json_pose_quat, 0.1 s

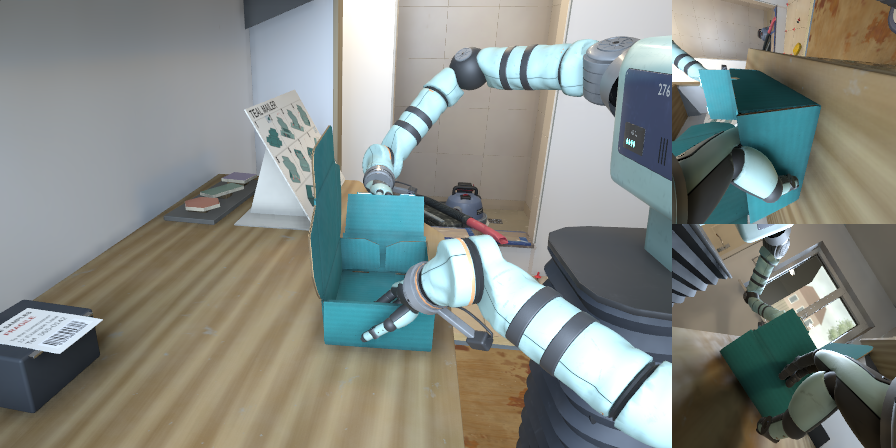R 473 -147 65, 15 59 -80, -11 81 58, 51, tips 12 7 104, 18 72 105, 3 71 105. L 469 145 21, 67 8 -74, -6 100 5, 4, tips 10 -29 103, 14 -45 103, 3 -46 105. Base. Camera 446 764 416, 11 -93 -35, -99 -12 0
{"right": {"position": [0.473, -0.147, 0.065], "rotation": [0.089, -0.028, 0.947, 0.308], "gripper": 0.051, "thumb": [0.012, 0.007, 0.104], "index": [0.018, 0.072, 0.105], "middle": [0.003, 0.071, 0.105]}, "left": {"position": [0.469, 0.145, 0.021], "rotation": [0.361, -0.017, 0.932, 0.035], "gripper": 0.004, "thumb": [0.010, -0.029, 0.103], "index": [0.014, -0.045, 0.103], "middle": [0.003, -0.046, 0.105]}, "base": [0.000, 0.000, 0.000]}

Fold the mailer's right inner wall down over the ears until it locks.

{"right": {"position": [0.476, -0.123, 0.070], "rotation": [0.102, -0.040, 0.922, 0.371], "gripper": 0.052, "thumb": [0.012, 0.008, 0.104], "middle": [0.003, 0.072, 0.105]}, "left": {"position": [0.471, 0.146, 0.013], "rotation": [0.372, -0.017, 0.927, 0.036], "gripper": 0.000, "thumb": [0.016, -0.057, 0.090], "index": [0.016, -0.033, 0.097], "middle": [0.004, -0.035, 0.100]}}
